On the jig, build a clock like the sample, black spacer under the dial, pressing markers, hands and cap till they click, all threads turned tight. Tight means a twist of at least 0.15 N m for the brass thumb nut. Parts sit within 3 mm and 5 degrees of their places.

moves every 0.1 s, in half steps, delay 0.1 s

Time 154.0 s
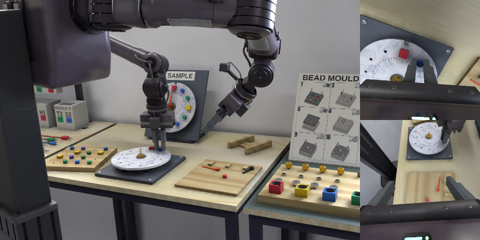C515 R517596575436572528540500592110e535512491 L475630625500600500597500477014e415528656

L498518501
L498518501
hold
L498510501
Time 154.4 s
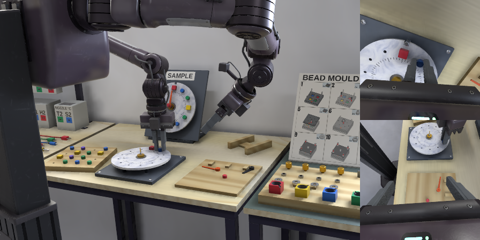C515 R516596575436572528540500592110e535512492 L475630625500600500597500477014e416528656

L498502501500500500512
L498500501
hold
hold
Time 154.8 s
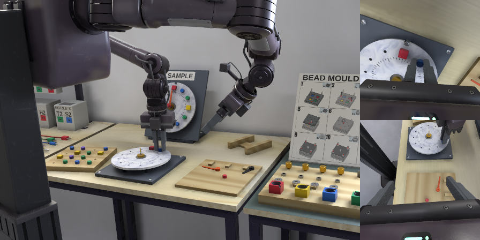C515 R517596575436572527540500592110e535513492 L475630626500600500597500477026e416528656

hold
hold
hold
hold
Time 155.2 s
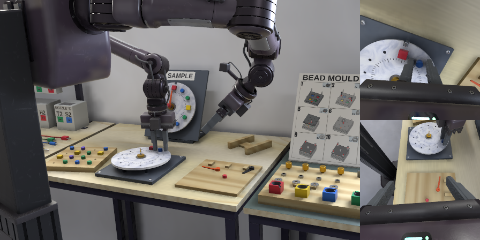C515 R517596575436572528540500592110e535512491 L475630625500600500597500477026e416528656

L494498499
hold
hold
hold
L497484500
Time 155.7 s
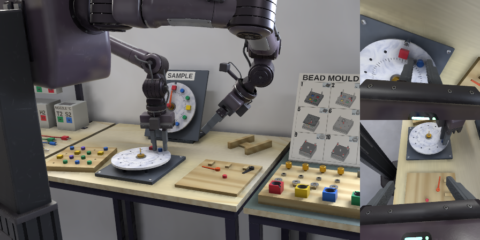C515 R517596575436572528540500592110e535512491 L474630625500600500597500477026e415528656

L494470499
L480460498500498500500
L463458496500496500500
L438464494500494500500
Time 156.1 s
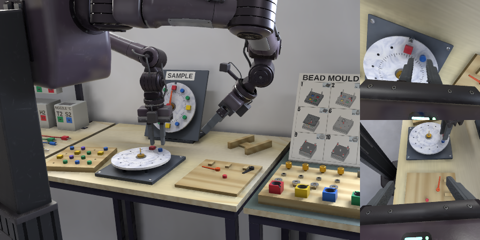C515 R517596575436572528540500592110e535512491 L471622625500600500598500478026e411525659

L416470492500492500500e438482525
L399480490500490500500e424484524
L392488491500488500500e416490517
L387498489498486501500
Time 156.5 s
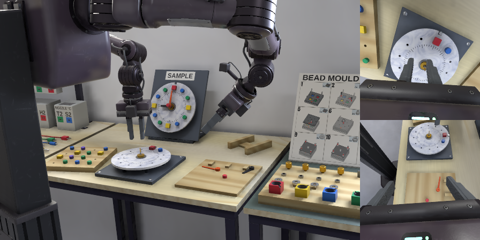C515 R517596575436572528540500592110e535512491 L450617623500600501599500486026e394522664

L387504489498486501500
L389512490500488500500
L390520489500488500500
L404528490500490500500
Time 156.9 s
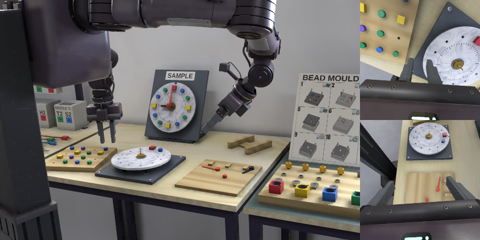C515 R517596575436572528540500592110e535512491 L428619621500600500600500495026e377521664

L424534492500492500500
L449538495
L473536496500498500500
L490522498
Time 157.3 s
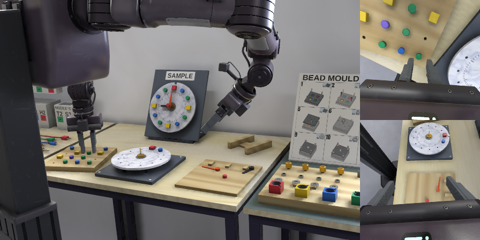C515 R516596575436572528540500592110e535512492 L413628620500600500600500500026e360521660

hold
hold
hold
hold
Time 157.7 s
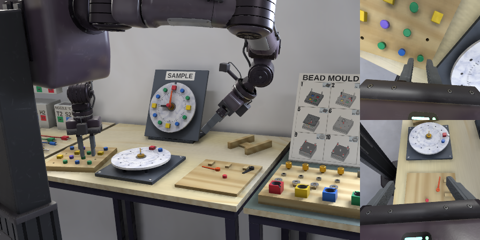C515 R517596575436572528540500592110e535512492 L413629620500600500600500500026e360522660

L497500500
L497508500
L499522498
L500528497
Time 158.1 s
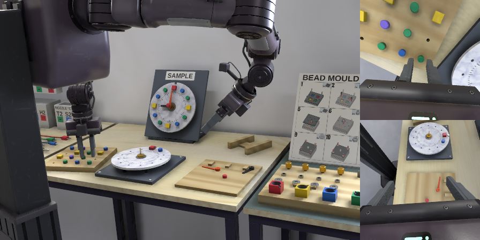C515 R517596575436572528540500592110e535512492 L413631620500600500600500500026e361523660

L499524498e515508503
L498516501
hold
L499500498
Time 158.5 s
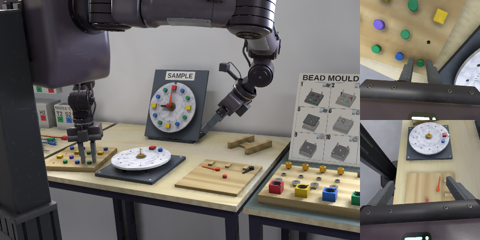C515 R517596575436572528540500592110e535512492 L413635620500600500600500500026e363524660

L499500498500500500474
hold
hold
hold
hold
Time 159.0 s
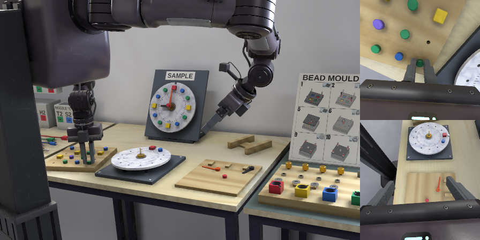C515 R517596575436572528540500592110e535512492 L413635620500600500600500500014e363524660

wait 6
L502500499
hold
L499500498
hold
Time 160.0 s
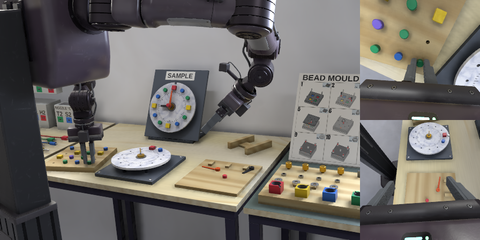C515 R517596575436572528540500592110e535512492 L414635620500600500600500500014e363524660

L497498500
L497486500
L502470499
L510454497498504501500
L520444496497510503500
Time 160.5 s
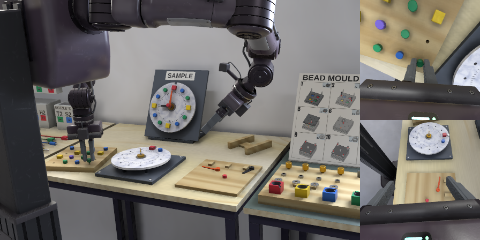C515 R516596575436572528540500592110e535512492 L414631620500600500600500500014e362522660

L550442498495518504500
L579446495494526505500
L600458493492534506500e620498521
L615468492489540506500e633496510
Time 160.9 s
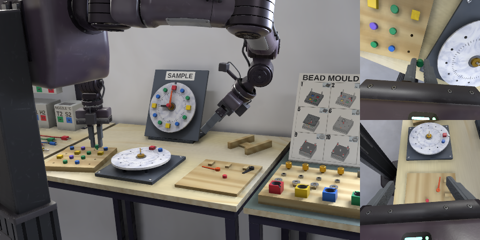C515 R516596575436572528540500592110e535512492 L427619619497600496599502484014e379521664

L619480491489542506500e638484501
L618492489488544505500e636480487
L617504492487542503500
L615514492486538501500
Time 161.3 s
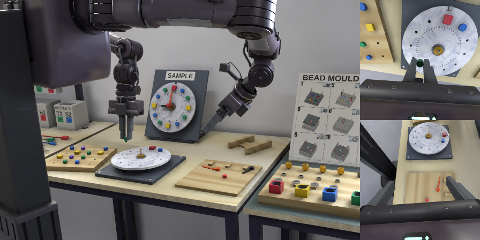C515 R517596575436572528540500592110e535512491 L454616617489599489588504452014e409518661

L602526492487532500500
L583534494492524499500
L552540497496516498500
L526540500499508498500
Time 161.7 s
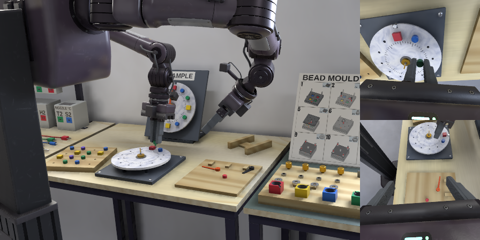C515 R517596575436572528540500592110e535512491 L476622615485597484575501434014e426522652

L507524502
hold
hold
hold
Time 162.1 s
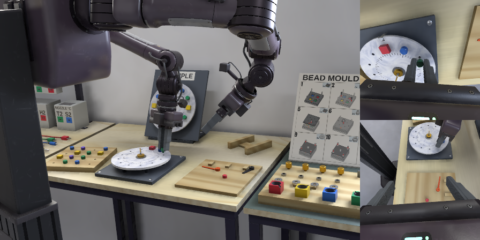C515 R517596575436572528540500592110e535512491 L478626616485598484573500432014e427524651

L497506500
L498512501
L498510501
L497506503
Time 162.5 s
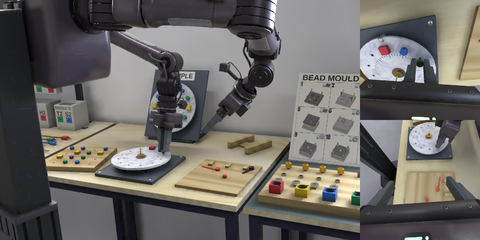C515 R517596575436572528540500592110e535512491 L478628616485597484573500432014e428525650

L498504504
L499504506
L498506504509500492500
L498502501517500483500
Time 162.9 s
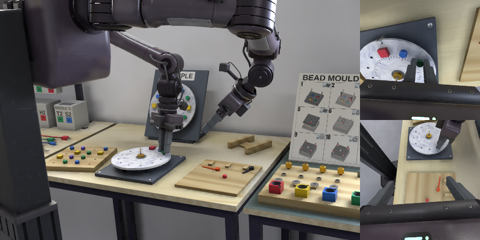C515 R517596575436572528540500592110e535512491 L478629616485597484573500432014e428525650

L498500501522500477500
L497500500522500479500
L497500500513500487500
hold
